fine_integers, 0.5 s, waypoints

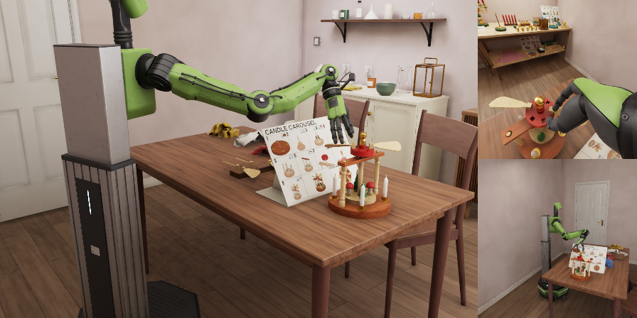R 422 -700 270, 27 -33 -90, -94 -31 -17, 62, tips 23 32 123, 21 64 125, 4 153 102, -18 144 98. Base. Camera -1091 -1284 672, 78 55 -30, 57 -82 -2
42177,-69959,26993,23754,-17749,6473,6163,2278,3187,12333,2113,6379,12542,440,15320,10185,-1783,14441,9780,0,0,0

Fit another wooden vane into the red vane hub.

49408,-64769,30094,27514,-14986,6716,6148,2278,3087,12336,2062,6397,12580,439,15366,10142,-1755,14490,9805,0,0,0
